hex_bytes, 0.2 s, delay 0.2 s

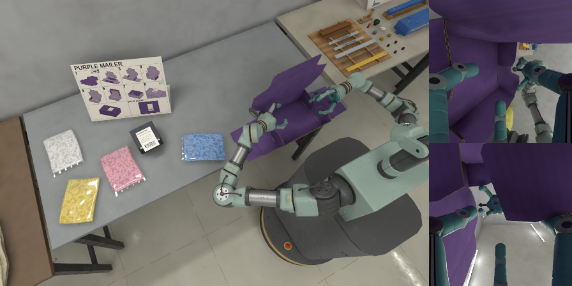R 504 1055 720, -87 14 -47, 35 -50 -79, 72, tips 0 -44 147, 37 24 147, -38 22 146. L 306 1058 662, 64 39 66, -3 -84 53, 72, tips 0 44 146, 37 -21 147, -39 -22 147. Base. Camera 1978, 0 90 43, 100 0 0

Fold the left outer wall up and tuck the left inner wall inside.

83479D81A8008008007CD80080080080B7F38008008008008027FF7FC8008008005F4800800800800800800800800800800800800
